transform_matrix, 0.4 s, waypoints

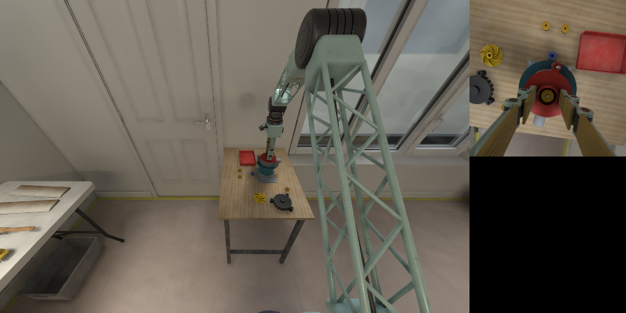R 916 -19 191, 0 0 -100, 100 0 0, 51. Base. Camera 66 210 830, 79 0 -61, 0 -100 0
matrix: 0.000 1.000 -0.004 0.916 1.000 0.000 0.000 -0.019 0.000 -0.004 -1.000 0.191; gripper: 0.051
base: 0.000 0.000 0.000

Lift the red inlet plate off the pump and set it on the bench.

matrix: 0.000 1.000 -0.002 0.916 1.000 0.000 0.000 -0.019 0.000 -0.002 -1.000 0.196; gripper: 0.036
